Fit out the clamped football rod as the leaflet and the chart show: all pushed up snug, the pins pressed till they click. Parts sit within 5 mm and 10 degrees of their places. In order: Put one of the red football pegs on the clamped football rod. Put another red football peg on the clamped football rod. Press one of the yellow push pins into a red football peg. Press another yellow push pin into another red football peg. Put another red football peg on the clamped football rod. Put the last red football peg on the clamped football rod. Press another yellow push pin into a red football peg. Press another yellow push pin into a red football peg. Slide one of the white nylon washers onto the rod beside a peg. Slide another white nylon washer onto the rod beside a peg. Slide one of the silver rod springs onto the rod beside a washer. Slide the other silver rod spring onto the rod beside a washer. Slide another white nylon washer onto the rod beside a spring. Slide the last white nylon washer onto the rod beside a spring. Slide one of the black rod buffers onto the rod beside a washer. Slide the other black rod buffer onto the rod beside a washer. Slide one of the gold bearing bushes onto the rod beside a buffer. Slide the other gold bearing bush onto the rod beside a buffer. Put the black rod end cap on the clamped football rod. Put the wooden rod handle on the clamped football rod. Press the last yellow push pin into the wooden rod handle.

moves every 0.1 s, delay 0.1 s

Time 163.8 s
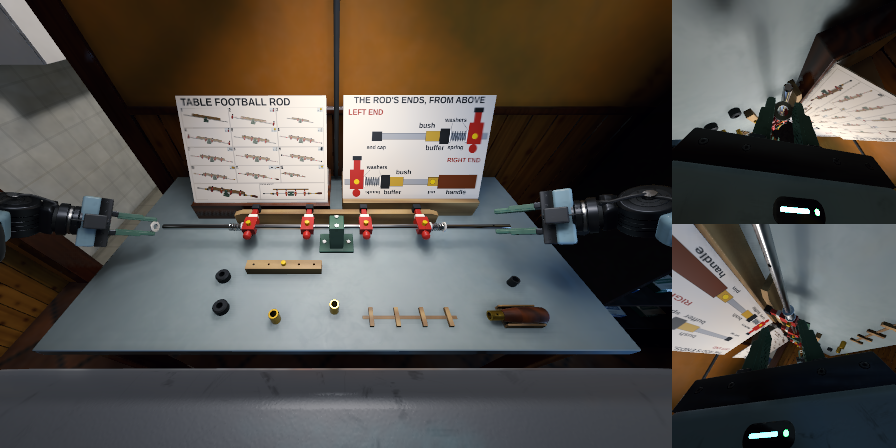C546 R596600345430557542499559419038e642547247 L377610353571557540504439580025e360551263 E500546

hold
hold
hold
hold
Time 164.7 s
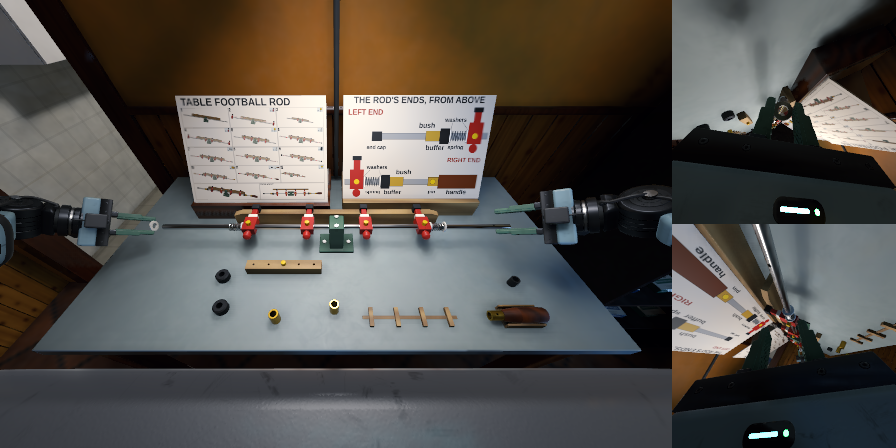C546 R596600345430557542499559419038e642548247 L376614355571557541501441581025e363553267 E500546

L506506504
L506502502
L506500501
L504500500
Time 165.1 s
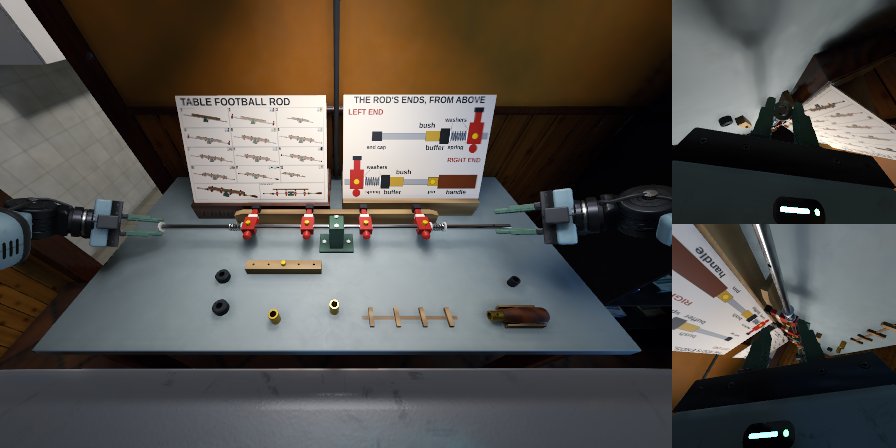C546 R596600345430557542499559419038e642547247 L378616357571557541501441581025e363554268 E500546

L503500500
hold
hold
hold
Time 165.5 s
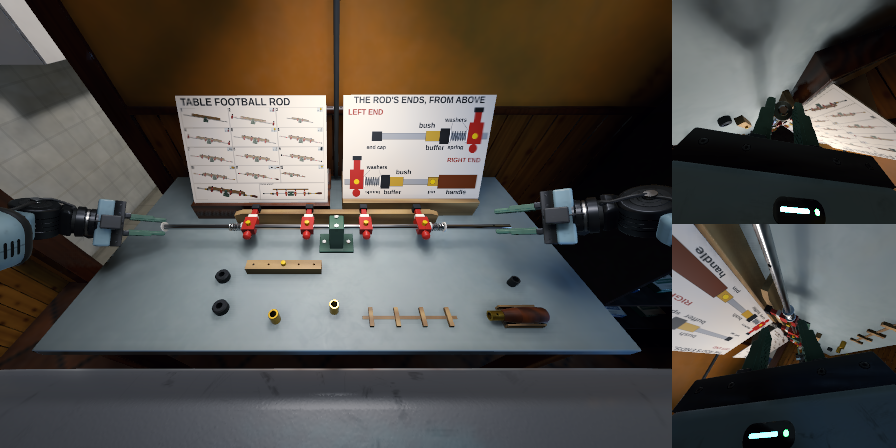C546 R596600345430557542499559419038e642547247 L379616357571557541501441581025e363554268 E500546

L506500500
L514500500
L525500500
L535500499
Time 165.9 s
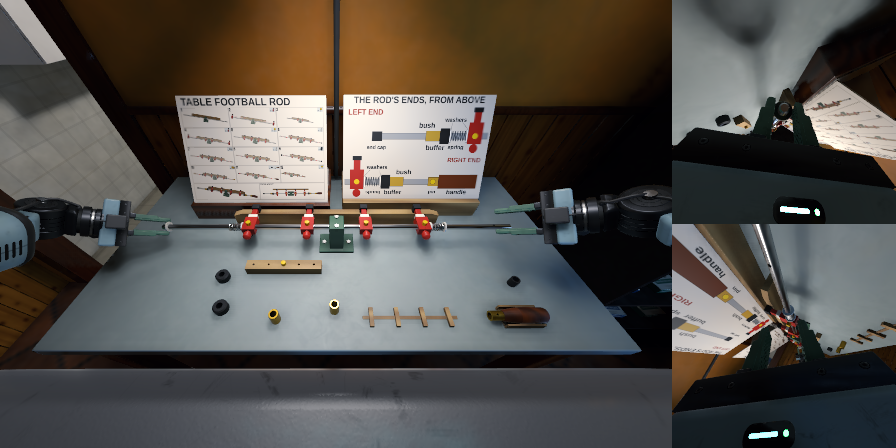C546 R596600345430557542499559419038e642547247 L386616357571557541501441581025e362553266 E500546

L542499500
L544499500
L545500500e501494502
L545500500e503493505
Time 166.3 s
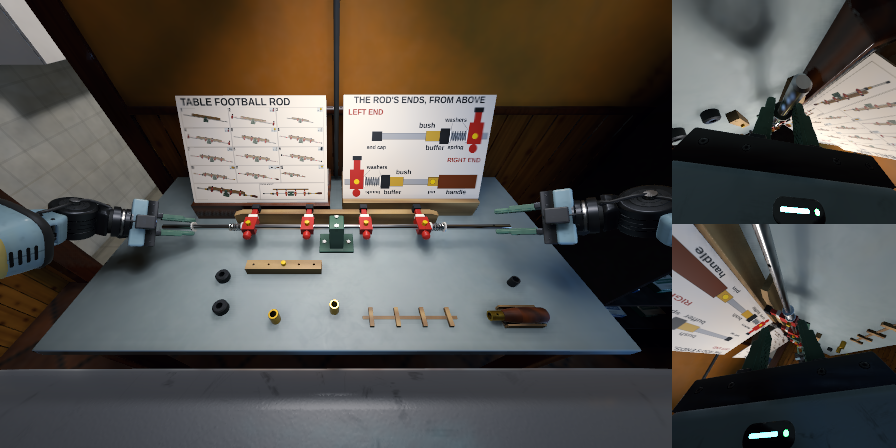C546 R596600345430557542499559419038e642547247 L405616357571557541501441581025e362551265 E500546

L542500500
L538499500
L530499499
L521499499
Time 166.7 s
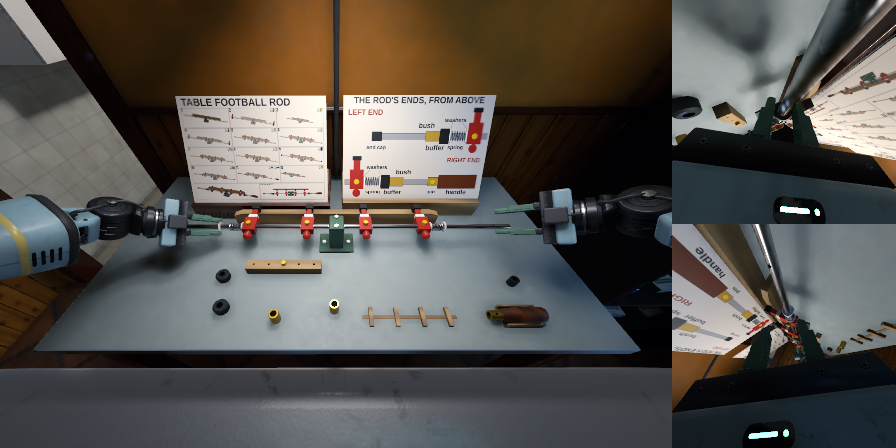C546 R596601345430557542499559419038e642548247 L421616357571558541501442581025e363549269 E500546

L512499500
L506499500
hold
hold
